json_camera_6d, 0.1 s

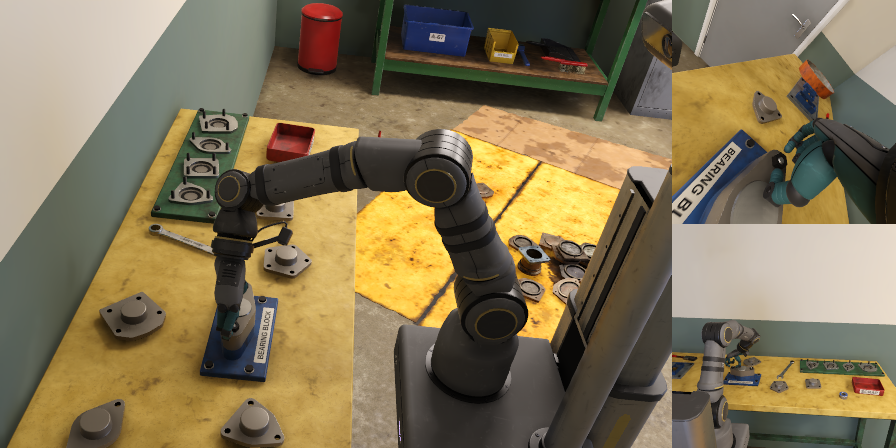R -166 165 1062, -11 82 56, -10 55 -83, 16, tips 14 20 90, 14 60 92, 5 37 59. Base. Camera 836, 11 -81 -58
{"arm": {"position": [-0.166, 0.165, 1.062], "rotation": [0.990, 0.142, -0.021, -0.096, 0.548, -0.831], "gripper": 0.016, "thumb": [0.014, 0.020, 0.090], "index": [0.014, 0.060, 0.092], "middle": [0.005, 0.037, 0.059]}, "base": [0.000, 0.000, 0.000]}

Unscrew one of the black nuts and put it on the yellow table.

{"arm": {"position": [-0.165, 0.164, 1.063], "rotation": [0.748, 0.448, -0.489, -0.652, 0.358, -0.668], "gripper": 0.016, "thumb": [0.013, 0.020, 0.090], "index": [0.014, 0.059, 0.092], "middle": [0.005, 0.037, 0.062]}, "base": [0.000, 0.000, 0.000]}
